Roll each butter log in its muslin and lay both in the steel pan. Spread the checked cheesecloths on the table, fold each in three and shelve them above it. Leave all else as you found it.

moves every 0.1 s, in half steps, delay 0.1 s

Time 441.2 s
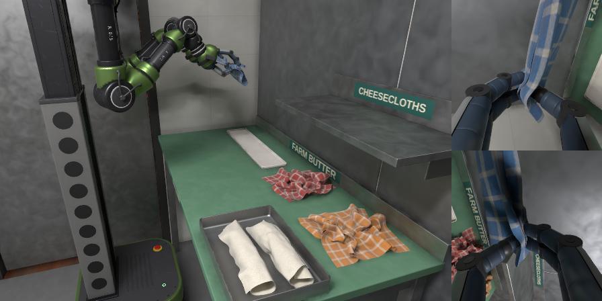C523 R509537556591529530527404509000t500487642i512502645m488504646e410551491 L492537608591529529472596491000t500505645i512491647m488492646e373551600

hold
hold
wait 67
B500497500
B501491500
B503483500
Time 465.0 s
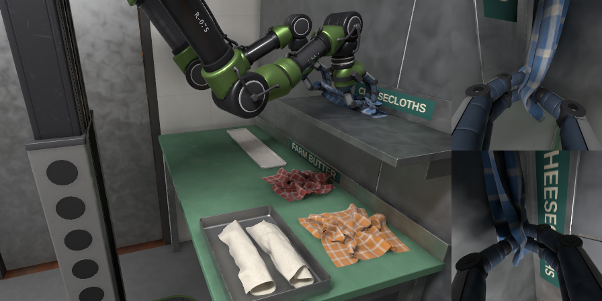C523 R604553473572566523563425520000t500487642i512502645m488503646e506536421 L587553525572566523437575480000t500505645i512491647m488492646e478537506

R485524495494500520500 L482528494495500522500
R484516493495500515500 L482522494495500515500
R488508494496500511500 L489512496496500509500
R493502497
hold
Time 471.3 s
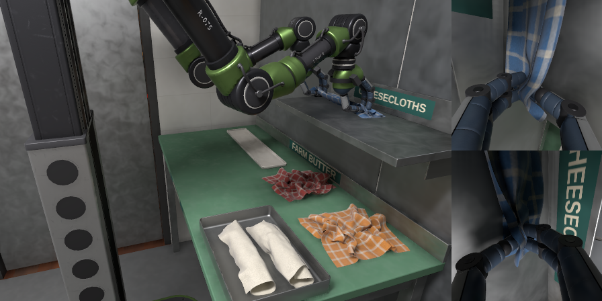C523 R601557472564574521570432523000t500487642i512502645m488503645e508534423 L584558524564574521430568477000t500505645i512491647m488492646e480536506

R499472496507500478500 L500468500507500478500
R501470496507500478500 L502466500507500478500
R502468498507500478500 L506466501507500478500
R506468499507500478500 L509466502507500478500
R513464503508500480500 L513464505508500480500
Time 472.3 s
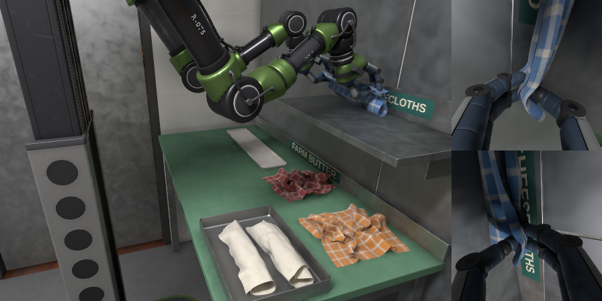C523 R608544474583549527547413515000t500487642i512502645m488503645e503538420 L590544526583549527453587485000t500505645i512491647m488492646e475539505

R524514507 L520514508501500496500
R517518504 L515518505
R509514502 L507514503
hold
hold
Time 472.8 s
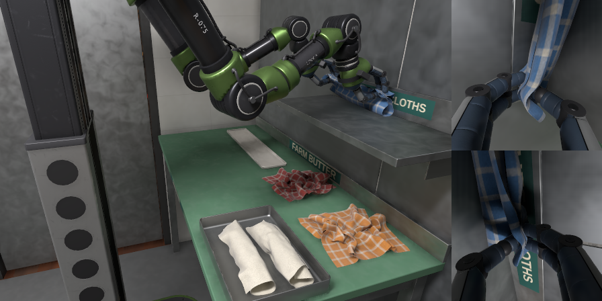C523 R613547475584547527545412515000t500487642i512502645m488503645e505537421 L595546527584547527456588485000t500505645i512491647m488492646e476538505

R498498498
hold
hold
hold
L500498500
hold
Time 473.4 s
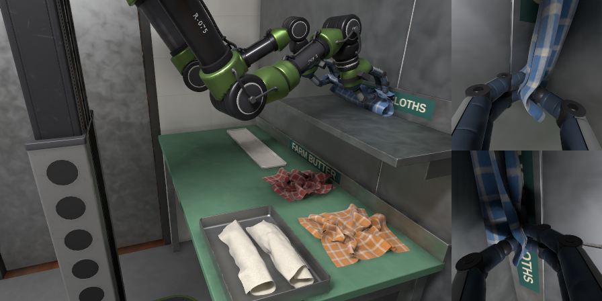C523 R613547475584547527545412515000t500487642i512502645m488503645e505537421 L594547527584547527455588485000t500505645i512491647m488492646e476538505

hold
hold
hold
L498500500
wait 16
R495502497500500502500 L495500497500500502500
R491506498499500504500 L493504497499500504500
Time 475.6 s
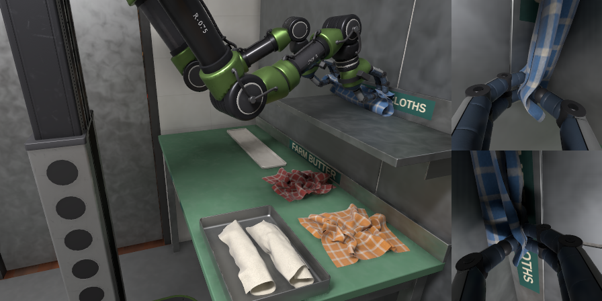C523 R613547475584547527545412515000t500487642i512502645m488503645e505537421 L595547528584547527455588485000t500505645i512491647m488492646e476538505

R487510495497500507500 L489510496497500507500
R485514495498500509500 L485514495498500509500
R482516494498500509500 L483516496496500511500
R482516494496500509500 L482516494496500511500
R480516492496500511500 L483516496496500511500
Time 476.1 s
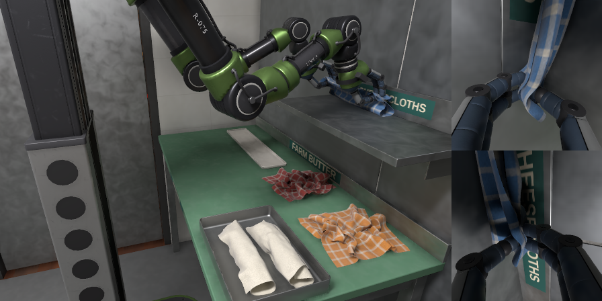C523 R611550475581551527549414516000t500487642i512502645m488503645e504537420 L593549527582551527451586484000t500505645i512491647m488492646e476538505

R480514494496500511500 L482516494496500511500
R480514492497500513500 L482516494496500511500
R480514492497500513500 L482514494496500511500
R480514492495500513500 L482514494495500513500
R480512492495500513500 L480514494495500513500
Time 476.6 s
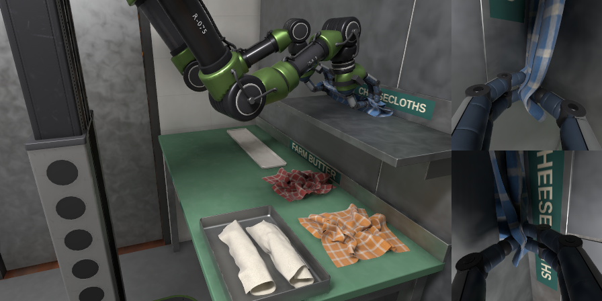C523 R607553473577559525556419518000t500487642i512502645m488503645e504537420 L589553526577559525444581482000t500505645i512491647m488492646e476538505

R478512493495500513500 L480514494495500515500
R478512493495500513500 L478514495495500515500
R478512493495500513500 L480512492495500515500
R478510493495500513500 L480512492495500513500
R480508494497500513500 L482510494496500511500
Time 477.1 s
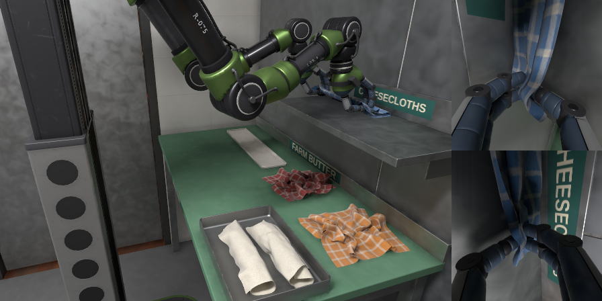C523 R602556472571567523564426521000t500487642i512502645m488503645e505537421 L585557525570567523436574479000t500505645i512491647m488492646e477537506

R482506494498500511500 L485508495498500509500
R489504496
R493502497498500502500
hold
hold
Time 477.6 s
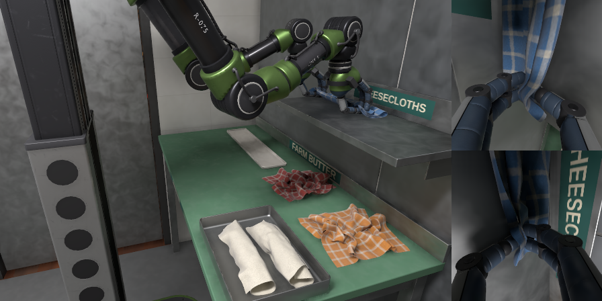C523 R600558471566572522568430522000t500487642i512502645m488503645e505536421 L583559524566572522432570478000t500505645i512491647m488492646e477537506

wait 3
R498496498t500511496i500490495m500489495 L498496500t500482490i500516493m500514494
R498496498502500498500t500509497i500491496m500491496 L500494500500500498500t500491495i500509496m500507497
R500494498t500507498i500496497m500495497 L502492502501500496500t500505500i500499499m500498500
R500494498501500496500t500500501i500506500m500505500 Lt500507500m500497500
R498494498501500496500t500496502i500513501m500512500 L502494500501500496500t500513501i500492500m500491500
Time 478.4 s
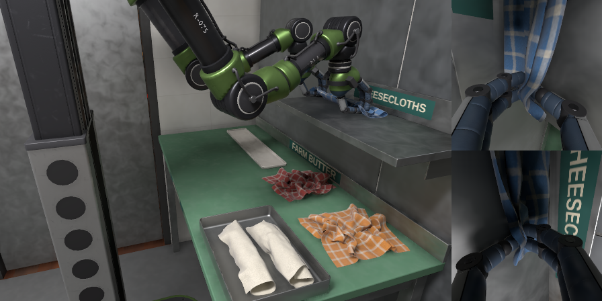C523 R600558471567571522568430522000t500487643i512502645m488503646e505537421 L583558524567571522432570478000t500506645i512491647m488492646e478537506

R498494500501500496500t500495503i500513502m500512501 L502494500t500508500i500495500m500495500
Rt500492502i500513501m500512501 L502492500501500496500t500509500i500491500m500492500
R498494500501500496500t500495501i500507501m500507501 L502492502t500503500i500496500m500496500
R498494500t500494500i500506500m500507500 L502492502501500496500t500506500i500493500m500493500
R498494498501500496500i500504500m500504500 L502492502
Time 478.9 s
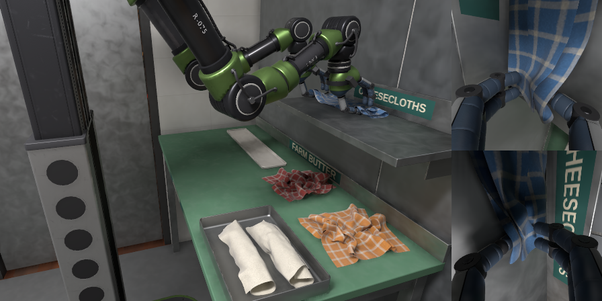C523 R600557471568570522566428522020t500480646i512518647m488518647e504537420 L584557524569569522434572479019t500519645i512482646m488483646e477537506

L500494500502500498500t500503500
hold
hold
hold
R497498488 L492498508
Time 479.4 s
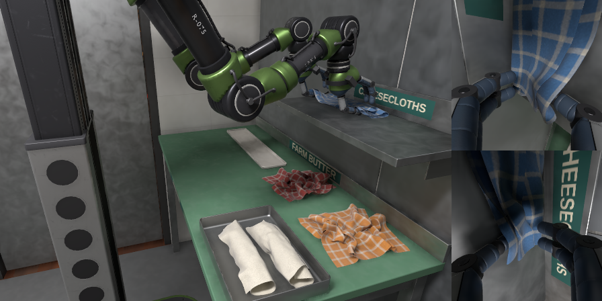C523 R600556471570568523565427521028t500477645i512522647m488522647e504538420 L585556524569568523435573479027t500523645i512478646m488478646e477537506

R499498476m500501500 L485498516t500501500m500499500
R497498460 L474498528500500498500
R493498450502500498500t500499500i500501500m500501500 L464498533i500499500
R488498447 L457500536502500498500
R482498449502500498500 L454498533502500498500
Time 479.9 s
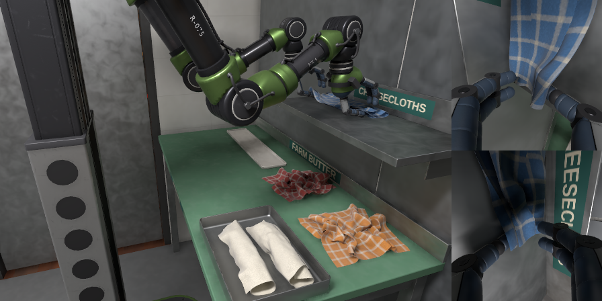C523 R600556464570568523564426521029t500476645i512522647m488522647e502539417 L581556529570568523436574479029t500524645i512477646m488477646e475539507

R475498452501500496500 L451498527503500495500
R470496456501500494500 L448496524503500493500
R464494459502500491500 L446494514503500493500
R463490463502500491500i500501500m500501500 L446490504502500491500t500501500m500499500
R463484473504500489500 L451484491504500489500
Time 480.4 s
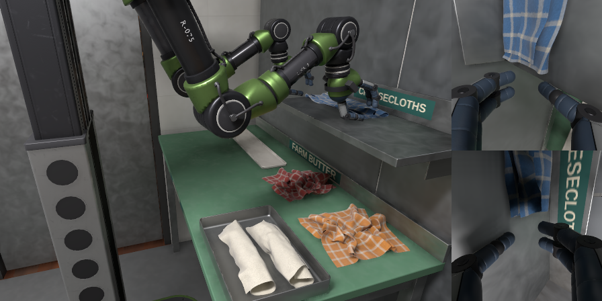C523 R594556455572565524561424520030t500476645i512523647m488523647e496543411 L571555534573565524439576480029t500524645i512477646m488477646e466543508

R464478486504502489500t500499500i500501500m500502500 L457478481504500489500t500501500i500499500m500499500
R464468496505502487500m500501500 L464468475506500488500t500501500m500499500
R462460506505500487500t500498500i500501500m500501500 L470460474503500487500t500501500i500498500m500499500
R462456513503500487500m500501500 L472456474503500487500t500501500m500499500
R461456517503500487500i500501500 L471456472503500487500t500501500m500499500
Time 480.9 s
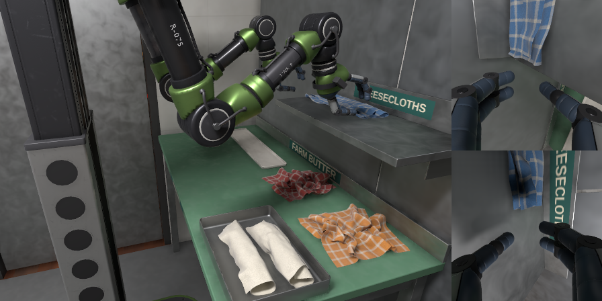C523 R587550453578557526554418517032t500474645i512524647m488524647e487547407 L562549531578557525445582482032t500525645i512476646m488476647e456547505

R463458517504500489500 L473458469504500489500
R461462519504500491500 L474462467504500491500
R462464521504500491500 L478464464504500491500
R462466523502500491500t500499500i500501500m500501500 L481468461504500491500t500501500i500499500m500499500
R461470527502500491500 L483468459502500491500
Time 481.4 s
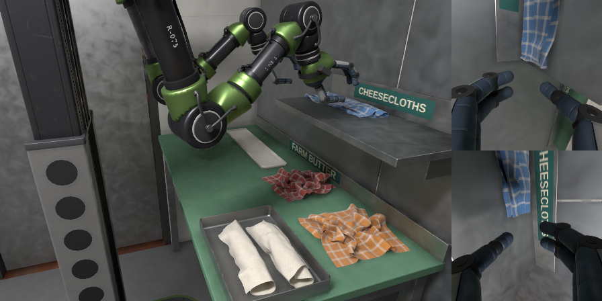C523 R579541457582550527548414515034t500474645i512525647m488525647e483548407 L557541524582550527452586485034t500526645i512475646m488475647e451548503

R461472529503500493500 L486470458502500491500
R465476526503500493500 L487476462503500493500
R472480521 L491482469
R482488512501500496500 L494488481501500496500
hold
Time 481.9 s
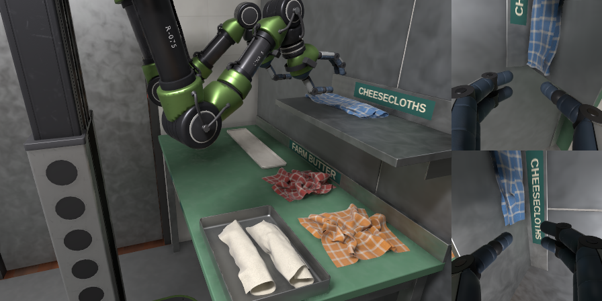C523 R572536463584546527544411514036t500473646i512526647m488526647e480549408 L555536516584546528456589486035t500527645i512474646m488474647e449549501

hold
hold
R476502495500500502500 L476504495498500500500
R451508493t500501500i500499500m500499500 L453508490t500499500i500501500m500501500
R415518488503498503500 L419518485497500503500
R392528485503498505500 L398528482495500503500
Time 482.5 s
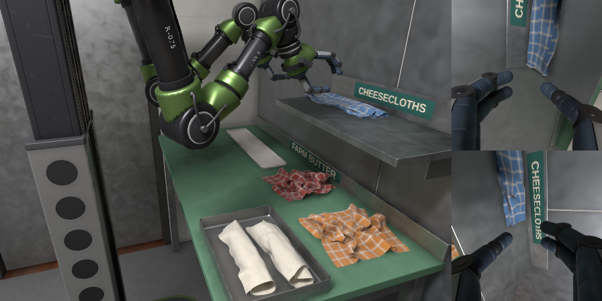C523 R569536463585546527544411514035t500473646i512526647m488526647e477549407 L553536515585546527457589486035t500527645i512474646m488474647e446550500

R386538485504500507500t500501500 L390538484493500504500t500496499i500503499m500503499
R395546491504500507500i500499500m500499500 L396546486493500504500t500499500i500501500m500501500
R416554500504500507500t500501500 L417552494493500504500t500497499i500503499m500503499
R437560512502500510500 L434560500493500506500t500501500i500499500m500499500
R453568521501498512500t500501500i500499500m500499500 L449568509492500510500i500500501m500500501
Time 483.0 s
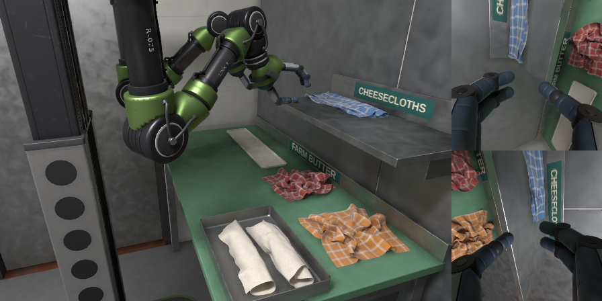C523 R547545460582549529548413512033t500474645i512524647m488524647e462551395 L531544512584549525455587482031t500524645i512476646m488477646e422551499

R463578527499498515500 L456578514492502512500t500501501m500499501
R468590530500498516500 L461590517491502514500
R470600531500498518500i500499500 L463600517491502516500t500501501m500501500
R472606529498498519500t500501500m500499500 L467606516491502516500t500499500i500501500
R475612526498498519500 L472610514491500516500
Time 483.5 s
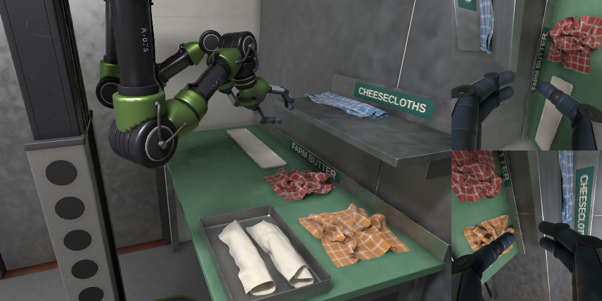C523 R539562466577557529556418512031t500475645i512523647m488524647e458551390 L522562515579557521447582477032t500525646i512476647m488476647e408549497

R479612523498498519500 L480612511491500516500m500501500
R484612520500498518500 L485612507491500516500t500499500
R490606519500498516500 L494608508491502514500
R498604519499498515500 L504604507492502512500
R508602525499498513500 L515602511494502510500
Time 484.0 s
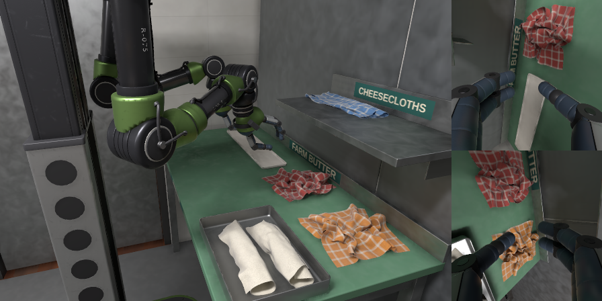C523 R535586471568567529566426514029t500476645i512523647m488523647e458551389 L518586517572567517438573472029t500524646i512477647m488477647e405548495

R519602529499498513500 L523602513494502510500
R528602533498498511500 L533602517496500509500
R534600533498498511500 L537600520496500511500
R538598534498498511500 L542598521496502511500
R542594532498498511500 L544594521496502509500
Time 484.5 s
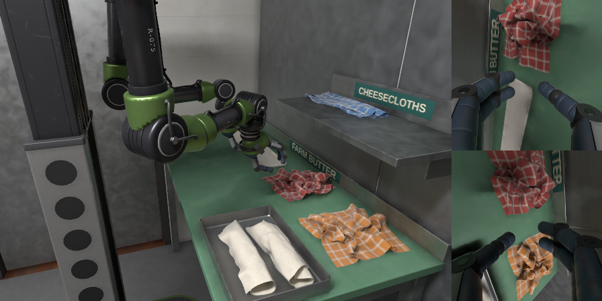C523 R539609478562573529572433515029t500476645i512523647m488523647e464551397 L523609520567573513433567470029t500524646i512477647m488477647e415550496

R547590528500498510500 L548590520496502509500
R549586526500498508500 L549586520495500507500
R546570521499500506500 L545570517
R538554514499500504500 L538554512497500505500
R524530507 L522530505
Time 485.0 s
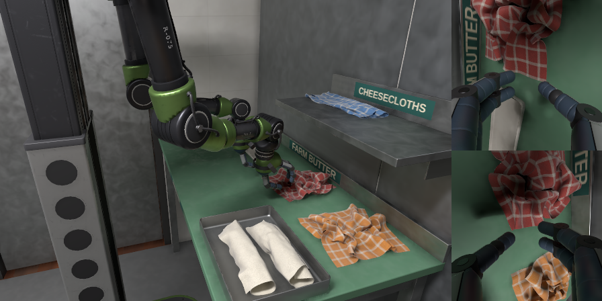C523 R550628484557577529576438517029t500476645i512523647m488523647e476549410 L534628525563577510428562469029t500524646i512477647m488477647e431551501

hold
hold
hold
hold
hold
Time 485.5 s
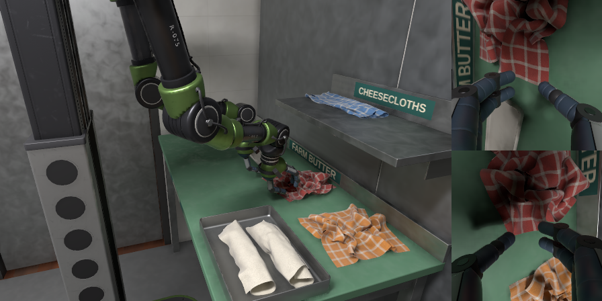C523 R553632485556578529577439517029t500476645i512523647m488523647e479548413 L537632526562578509427561468029t500524646i512477647m488477647e436551502

R505502503 L504502501
R509504504 L511506504
R514510507 L516510507
R515514505 L518514508
R515518505 L516518507
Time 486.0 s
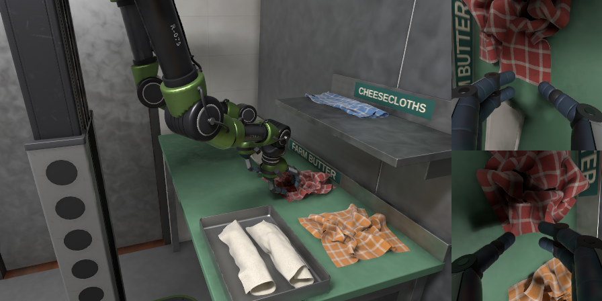C523 R554633486556578529577439517029t500476645i512523647m488523647e481547415 L538633526562578509427561468029t500524646i512477647m488477647e438551503

R513520503 L513518505
R506522501 L505522503
R502522502 L502522502
R498522498 L498522498
R498518498 L498518498
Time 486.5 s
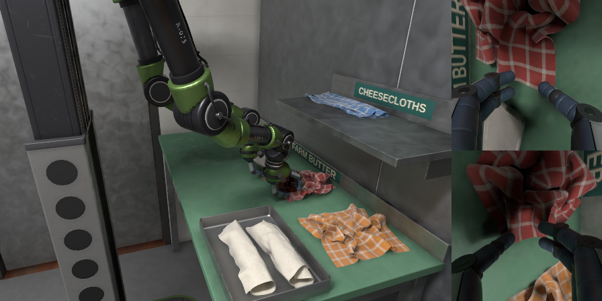C523 R557638487556578529577439517029t500476645i512523647m488523647e485545418 L541638528562578509427561468029t500524646i512477647m488477647e443550504

hold
R500504498
hold
hold
Rt500498501
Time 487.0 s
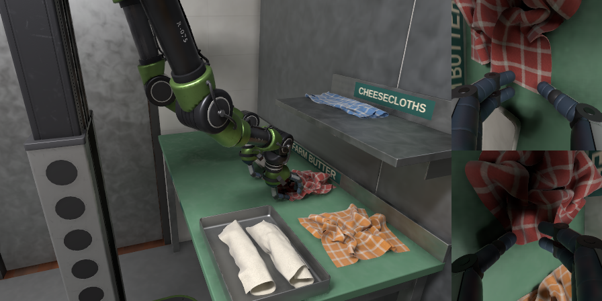C523 R557640487556578529577439517027t500478645i512523647m488523647e486544420 L541640528562578509427561468028t500522645i512477647m488477647e444550505

Rt500497501 Lt500502501
R493502495500500502500 L497500497
R486500493t500496501 L491500496t500503501
R475502489499500504500 L480500492498500502500
R462502486497498505500t500495501 L467500489499502504500
R453502484497498507500 L460500486499502506500t500504501
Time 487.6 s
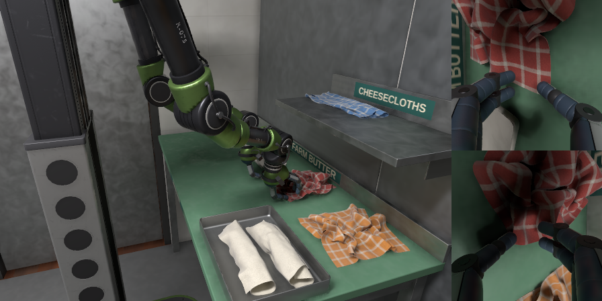C523 R555640486554579529578440517027t500478645i512523647m488523647e485545419 L539640527561579509427560468028t500522645i512477647m488477647e443550504

R449502481497498507500 L456500485500502508500
R449502481497500507500t500494502 L456502485498500509500
R449502481497500507500 L453502484498500509500t500504500
R451502480495500507500 L456502485498500509500
R450504478495498507500 L453502484500502508500
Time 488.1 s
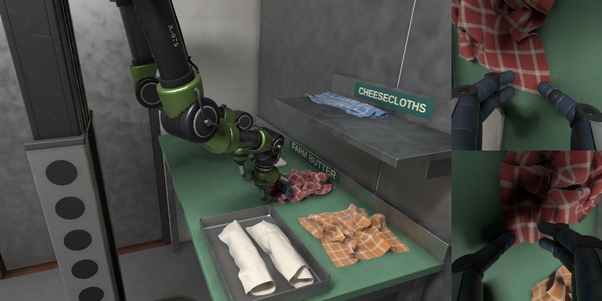C523 R545640483551582528581444519028t500478645i512523647m488523647e479548413 L530640524557582508424556468028t500523645i512477647m488477647e437551502

R450504478494498510500t500494501 L454502486500502508500
R448504479494498510500 L451502484498502511500t500504501
R448504479492498512500 L452502486499500513500
R448506479492498512500t500494501 L452502486499500515500
R451504480492500512500t500493502 L452502486499502515500
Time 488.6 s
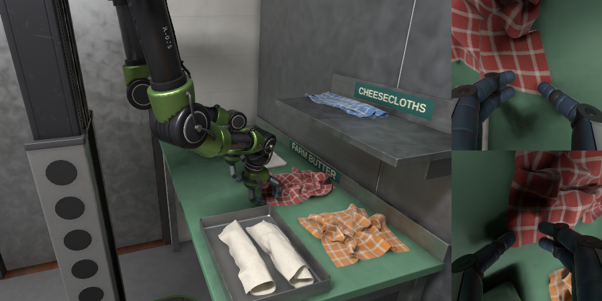C523 R535640479545586525584450522028t500477645i512523647m488523647e474549409 L521640521551586507419550468029t500524645i512477647m488477647e430551500

R450506478492500512500 L451502484499502515500
R450504478492498512500 L449504485499502513500
R450506478492498512500 L449504485499502513500
R448506479492498512500 L449504485499502513500
R448506479492500512500t500493501 L449504485499500515500
